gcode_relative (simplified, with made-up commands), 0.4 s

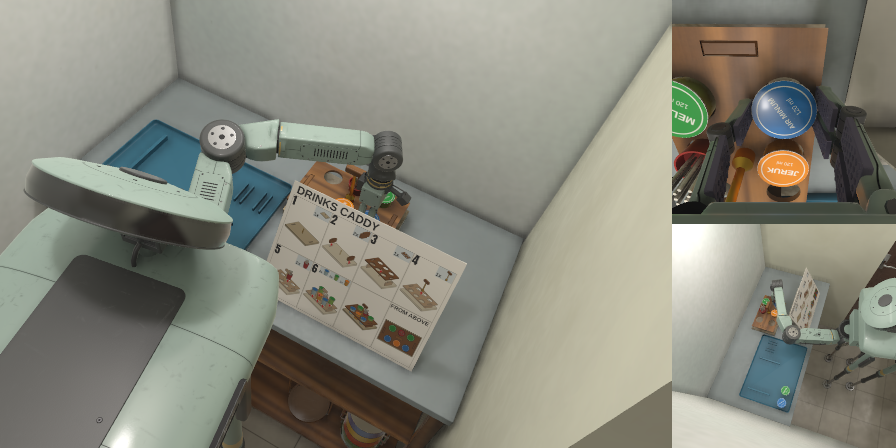R 703 -254 91, 0 0 -100, -99 17 0, 58. Base. Camera -225 -311 1219, 61 9 -79, 30 -94 13

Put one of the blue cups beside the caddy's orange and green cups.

G91 G1 X-0.1 Y-0.2 Z-2.0 A0.0 B0.0 C0.0 S72.3
